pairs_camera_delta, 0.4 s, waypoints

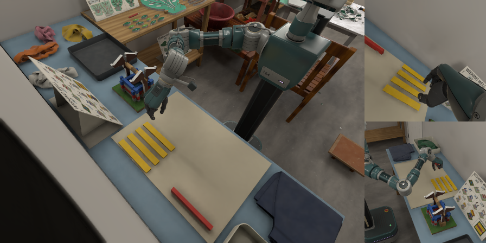R -100 -29 773, -8 56 83, -69 57 -45, 17, tips 15 25 125, 15 69 125, 6 43 74, -10 40 66, -22 40 59. Base. Camera 835, 6 -57 -82

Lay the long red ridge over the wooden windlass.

position x=+61 y=+141 z=-44 rotation rx=-0.6 ry=+0.4 rz=-0.6 grip=-1 thumb thumb_x=+0 thumb_y=+0 thumb_z=+0 index index_x=+1 index_y=-1 index_z=+0 middle middle_x=+0 middle_y=+0 middle_z=+0 little little_x=+0 little_y=+0 little_z=-1 | base forward=+0 left=+0 turn_left=+0.0
